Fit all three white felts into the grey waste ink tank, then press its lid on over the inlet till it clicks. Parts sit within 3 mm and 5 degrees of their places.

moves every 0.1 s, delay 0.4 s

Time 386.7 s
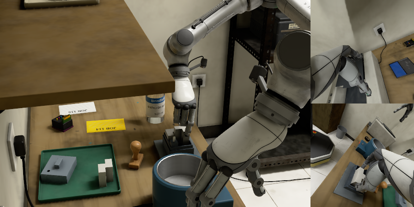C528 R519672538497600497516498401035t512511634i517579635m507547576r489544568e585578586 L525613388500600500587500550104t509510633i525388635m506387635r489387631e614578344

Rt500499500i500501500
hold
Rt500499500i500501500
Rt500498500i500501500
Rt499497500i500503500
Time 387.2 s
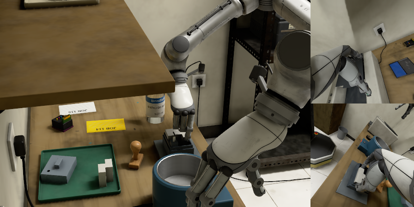C528 R519675538499600498516498401037t512511634i517580635m507547576r489544568e582579586 L525613388500600500587500550104t509510633i525388635m506387635r489387631e614578344

Rt499496500i500505500
Ri500503500
Rt500499500i500505500m500500502r500500502
Rt500502500i500505500m500500503r500500503
Ri500505500m500500503
Rt501503500m500500502r500500502
Rt501503500
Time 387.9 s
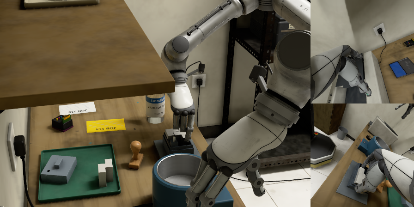C528 R519675538499600498516498401043t511506634i517585635m507547576r489544568e582579586 L525613388500600500587500550104t509510633i525388635m506387635r489387631e614578344

Rm500500501
hold
R501496499
R501483499
R499468498t500498500i500503500
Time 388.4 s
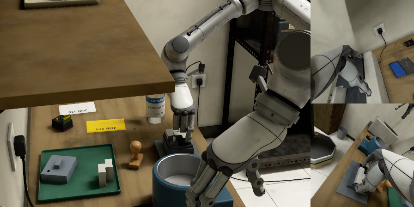C528 R519675538499600498516498401042t512510634i517590635m507547580r489544571e582579586 L525613388500600500587500550104t509510633i525388635m506387635r489387631e614578344

R489460491500502500500t499497500i499505500
R477461482500504500500
R465468475500505500500i500502500
R459476471500505499500t500499500
R456483469501505500500
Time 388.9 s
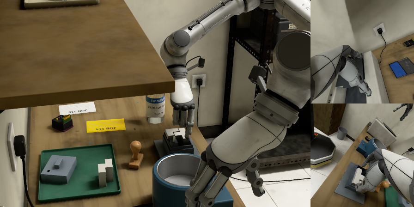C528 R518667537499600498516499401043t512510634i517591635m507547580r489544571e585578586 L525613388500600500587500550104t509510633i525388635m506387635r489387631e614578344

R456489469501505500500
R456496468500505501500e459514473
R457504468500506501500e459513469
R457511468501506501500
R458519470501505501500
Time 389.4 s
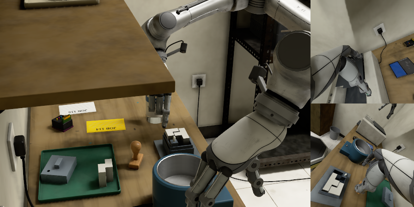C528 R498653523500600499507499400047t512508634i516594635m507547580r489544571e569583579 L525613388500600500587500550104t509510633i525388635m506387635r489387631e614578344

R460526472500505501500
R465531475500505501500
R475532482501504502500
R487529490501503502500
R496518496
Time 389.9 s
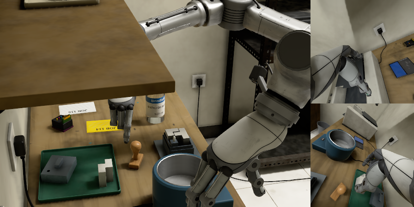C528 R474659507501600500498500400047t512507634i516594635m507547580r489544571e549592561 L525613388500600500587500550104t509510633i525388635m506387635r489387631e614578344

R500506500500501501500
hold
hold
R501505500500500501500
R501511501t500501500i500498500e495506494
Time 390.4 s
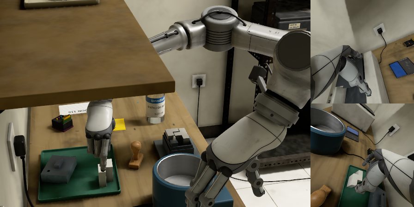C528 R465672500501600500492500400047t512507634i516594635m507547580r489544571e543600553 L525613388500600500587500550104t509510633i525388635m506387635r489387631e614578344

R501513501t500502500i500497500e496505493
R501511500t500503500i500496500m500500498r500500498e497506494
R502506500t500502500i500499500m500500501r500499500
R502501500m500500501r500500501
Rm500500501
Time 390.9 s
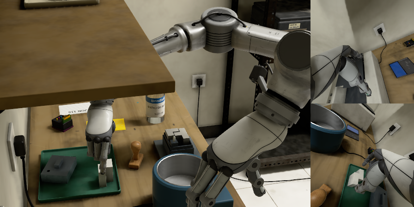C528 R464676501500600500492500400046t512508634i516594635m507547580r489544571e543601553 L525613388500600500587500550104t509510633i525388635m506387635r489387631e614578344

Ri500497500
Rt501503500i500494500
hold
Ri500495500
Rt501503500i500499500
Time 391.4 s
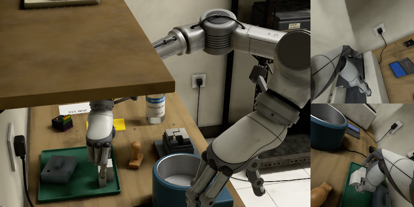C528 R464678501500600500492500400043t512510634i516591635m507547580r489544572e542601552 L525613388500600500587500550104t509510633i525388635m506387635r489387631e614578344

Rt500501500i500497500m500500499r500500499
Rm500500498r500500497
Rt500501500m500500497
Rt500502500m500500497r500500497
Rt500503500
Rt500503500i500498500
R502496500t500503500m500500499
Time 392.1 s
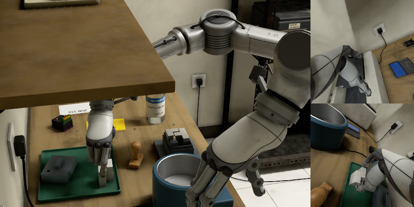C528 R464678501500600500492500400038t512512634i516586635m507547579r489544570e542601552 L525613388500600500587500550104t509510633i525388635m506387635r489387631e614578344

R502483499i500497500
R502469499500502500500t500502500
R503460499500509499500t500502500
R505457500499516498500t500503500
R509457499498519497500
R514460499498519497500e518476517
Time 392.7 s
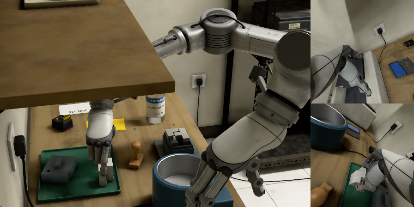C528 R464674501500600500492500400037t512512634i516585635m507547576r489544568e543599554 L525613388500600500587500550104t509510633i525388635m506387635r489387631e614578344

R521464498498519497500
R528468497498519497500
R534474497498519497500
R537479497497520497500
R540484498497520498500
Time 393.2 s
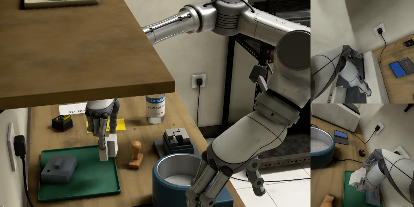C528 R469653500504600497463499407037t512513634i516585635m507547576r489544568e553586564 L525613388500600500587500550104t509510633i525388635m506387635r489387631e614578344

R541489500497519498500
R541493505496519498500
R540497511496519498500
R537502519496519498500
R532506525496519498500
